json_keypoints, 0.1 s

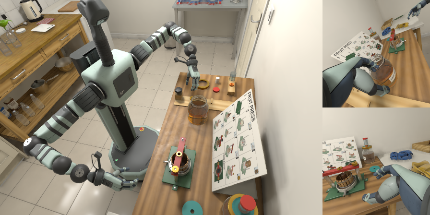R 439 -362 147, 26 79 -56, 95 -32 -1, 56, tips 12 5 105, 19 73 106, 5 74 105, -8 34 55. L 420 216 180, -8 -34 -94, -84 53 -12, 54, tips 13 -6 105, 20 -72 105, 5 -73 105, -8 -33 56. Base. Camera 774 -509 894, -43 52 -74, 84 54 -10
{"right": {"points": [407.9, -457.2, 214.3, 403.0, -350.5, 147.8, 474.7, -374.4, 147.1], "thumb": [12.4, 5.2, 104.6], "index": [19.5, 73.1, 105.6], "middle": [5.0, 73.6, 105.4], "ring": [-8.3, 33.6, 55.2]}, "left": {"points": [429.2, 257.0, 292.8, 389.0, 235.8, 175.9, 450.8, 196.8, 184.8], "thumb": [12.6, -6.3, 104.7], "index": [20.1, -72.4, 105.4], "middle": [4.8, -72.7, 105.3], "ring": [-8.2, -33.5, 55.5]}, "base": [0.0, 0.0, 0.000]}

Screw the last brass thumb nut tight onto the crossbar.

{"right": {"points": [407.9, -457.4, 214.1, 403.0, -350.6, 147.7, 474.9, -374.6, 146.9], "thumb": [12.7, 5.3, 104.5], "index": [19.4, 72.5, 105.6], "middle": [4.9, 73.8, 105.4], "ring": [-8.7, 33.4, 55.2]}, "left": {"points": [424.9, 261.2, 264.5, 388.2, 256.2, 144.5, 444.9, 209.5, 151.8], "thumb": [12.8, -6.4, 104.7], "index": [20.1, -72.6, 105.4], "middle": [4.8, -72.1, 105.4], "ring": [-8.2, -33.4, 55.5]}, "base": [-0.1, 0.1, 0.001]}
